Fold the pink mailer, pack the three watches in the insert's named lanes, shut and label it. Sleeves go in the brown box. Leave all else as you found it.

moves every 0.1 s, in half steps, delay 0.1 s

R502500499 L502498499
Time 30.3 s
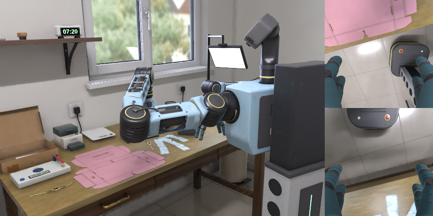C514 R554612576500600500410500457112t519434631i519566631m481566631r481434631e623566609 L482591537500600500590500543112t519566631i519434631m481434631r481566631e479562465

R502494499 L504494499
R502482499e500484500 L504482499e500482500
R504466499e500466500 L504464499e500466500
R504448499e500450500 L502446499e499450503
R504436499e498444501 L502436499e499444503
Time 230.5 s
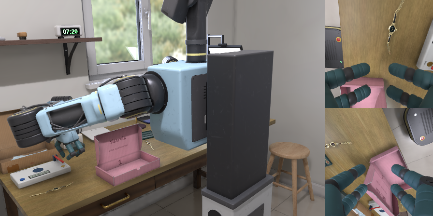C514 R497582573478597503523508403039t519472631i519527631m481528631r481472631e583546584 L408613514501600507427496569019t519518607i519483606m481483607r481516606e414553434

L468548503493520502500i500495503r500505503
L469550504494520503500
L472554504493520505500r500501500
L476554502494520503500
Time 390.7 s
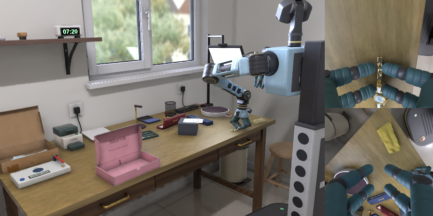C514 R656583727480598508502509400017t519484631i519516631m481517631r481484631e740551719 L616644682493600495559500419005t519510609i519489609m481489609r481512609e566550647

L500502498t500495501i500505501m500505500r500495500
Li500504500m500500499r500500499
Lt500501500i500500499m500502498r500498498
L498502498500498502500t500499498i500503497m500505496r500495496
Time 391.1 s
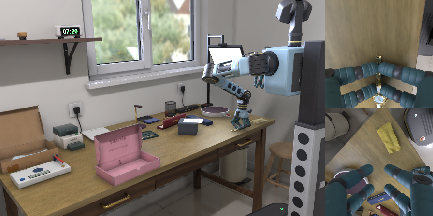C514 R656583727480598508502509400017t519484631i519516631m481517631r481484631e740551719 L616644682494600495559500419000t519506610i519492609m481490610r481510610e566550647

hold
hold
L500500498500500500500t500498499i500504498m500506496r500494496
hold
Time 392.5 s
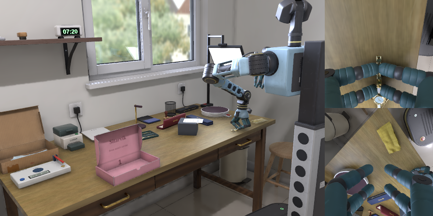C514 R656583727480598508502509400017t519484631i519516631m481517631r481484631e740551719 L616644682493600495560500420000t519506608i519493608m481491609r481509609e566551647

L500478498i500504497
L498474498
L494468495
L490458495
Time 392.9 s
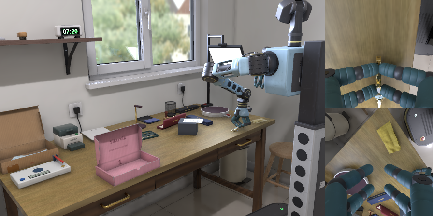C514 R656583727480598508502509400017t519484631i519516631m481517631r481484631e740551719 L616641682493600495560500420000t519507608i519493608m481491609r481509609e565549647

L486448495
L482438494
L480432494
L478430496
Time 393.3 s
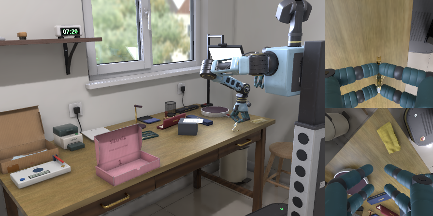C514 R656583727480598508502509400017t519484631i519516631m481517631r481484631e740551719 L614633682493600495560500420000t519507608i519493608m481491609r481509609e562545645

L478430496
L478432494
L478434494
L480438494
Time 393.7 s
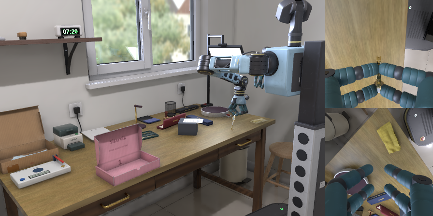C514 R656583727480598508502509400017t519484631i519516631m481517631r481484631e740551719 L610621681493600495560500420000t519507608i519493608m481491609r481509609e558538641

L482446496
L486456497
L490472497
hold
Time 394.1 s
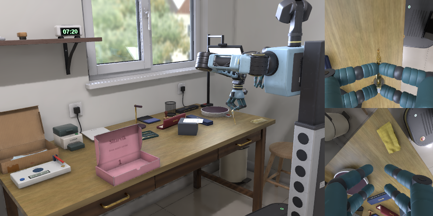C514 R656583727480598508502509400017t519484631i519516631m481517631r481484631e740551719 L608613681493600495560500420000t519507608i519493608m481491609r481509609e556533638

hold
hold
hold
hold
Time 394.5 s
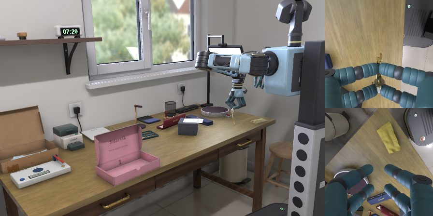C514 R656583727480598508502509400017t519484631i519516631m481517631r481484631e740551719 L607612681493600495560500420000t519507608i519493608m481491609r481509609e555533637

hold
hold
hold
L498496498
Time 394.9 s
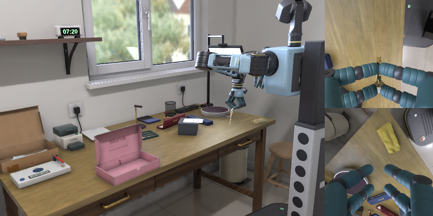C514 R656583727480598508502509400017t519484631i519516631m481517631r481484631e740551719 L607612681493600495560500420000t519507608i519493608m481491609r481509609e555533637

L488480497500502500500
L474458498502502498500
L462436499502504496500
L452422498502504496500
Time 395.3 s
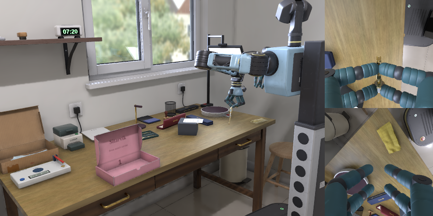C514 R656583727480598508502509400017t519484631i519516631m481517631r481484631e740551719 L605608681494600496559500419000t519507608i519493608m481491609r481509609e554531635

L448414499502504496500
L446412497e479464448
L444410499502504498500e483464448
L444410499502504498500e486464451
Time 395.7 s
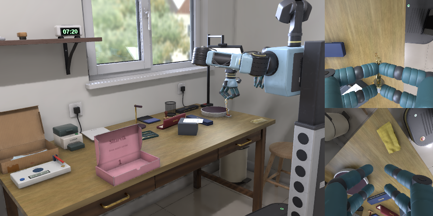C514 R656583727480598508502509400017t519484631i519516631m481517631r481484631e740551719 L597594681496600497557500418000t519507608i519493608m481491609r481509609e550526627

L444408499502504496500
L446410497500504496500
L446410497500504496500
L448414497502504498500
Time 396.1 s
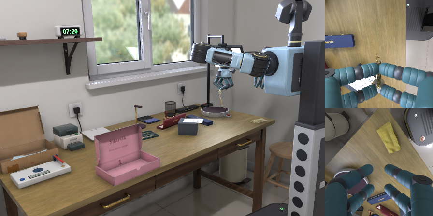C514 R656583727480598508502509400017t519484631i519516631m481517631r481484631e740551719 L587580681498600499555500417000t519507608i519493608m481491609r481509609e548521618

L452420498502504498500
L460430498502504498500
L472454497
hold
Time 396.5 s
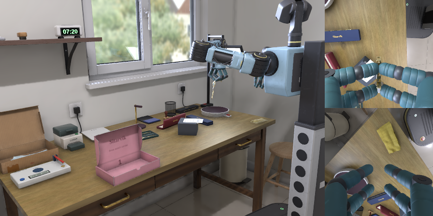C514 R656583727480598508502509400017t519484631i519516631m481517631r481484631e740551719 L580567681500600500554500416000t519507608i519493608m481491609r481509609e547518612

hold
hold
hold
L502498498
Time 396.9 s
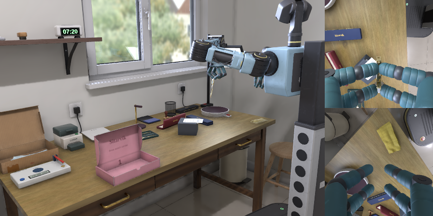C514 R656583727480598508502509400017t519484631i519516631m481517631r481484631e740551719 L579565681500600500553500415000t519507608i519493608m481491609r481509609e547518612

hold
hold
L504500500
hold
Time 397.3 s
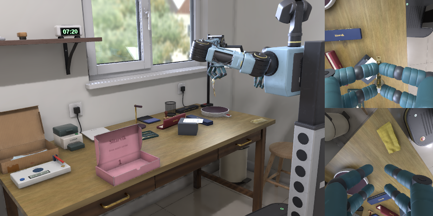C514 R656583727480598508502509400017t519484631i519516631m481517631r481484631e740551719 L579565681500600500553500415000t519507608i519493608m481491609r481509609e547518612

L502500498
hold
hold
B500502500
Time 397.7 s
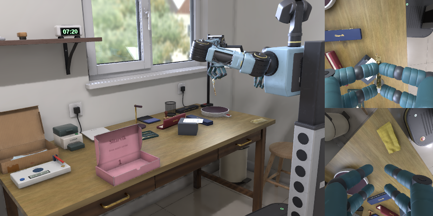C514 R656583727480598508502509400017t519484631i519516631m481517631r481484631e740551719 L579565681500600500553500415000t519507608i519493608m481491609r481509609e547518612

B500508500
B501517500
B502526499
B502535499
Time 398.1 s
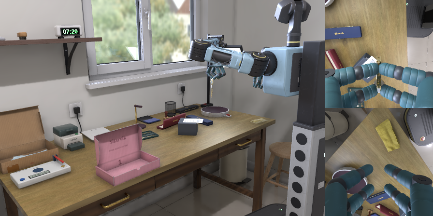C514 R653583725479598508502508400017t519484631i519516631m481517631r481484631e737551718 L576565679499600500553500415000t519507608i519493608m481491609r481509609e544518610

L494500495 B502543499
B502550500
B503556499
B503561499
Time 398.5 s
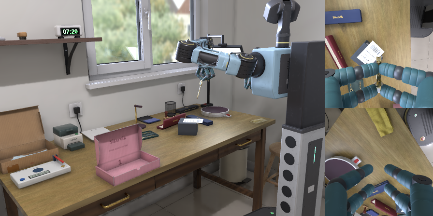C514 R635583715480598508501509400017t519484631i519516631m481517631r481484631e721551709 L558565670500600500553500415000t519507608i519493608m481491609r481509609e528518602

B503564499
B503566499
B504567499
B504567499
